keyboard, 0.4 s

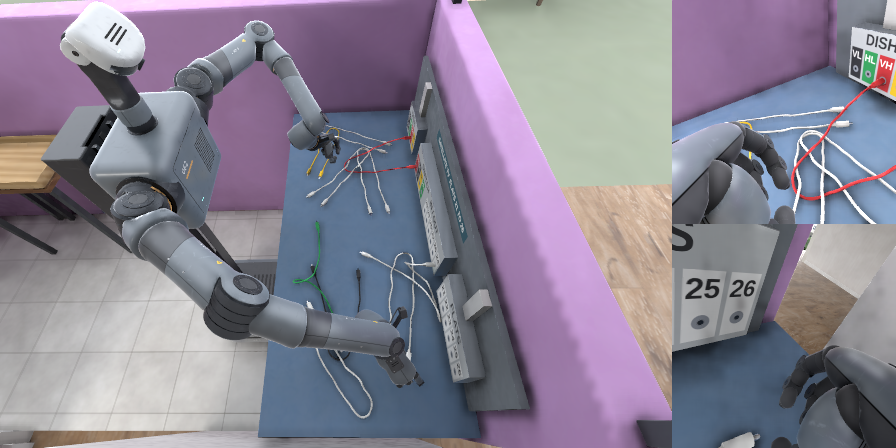R 156 941 116, 20 97 11, 48 0 -88, 15, tips 17 25 107, 26 68 109, 6 44 75, -13 40 67. L -33 847 832, 39 91 -13, -11 -9 -99, 6, tips 18 -31 107, 25 -62 109, 6 -44 75, -13 -40 67. Base. Camera 984, -3 85 53, 100 4 0

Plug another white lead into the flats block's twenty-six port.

R> d12 f30 w25
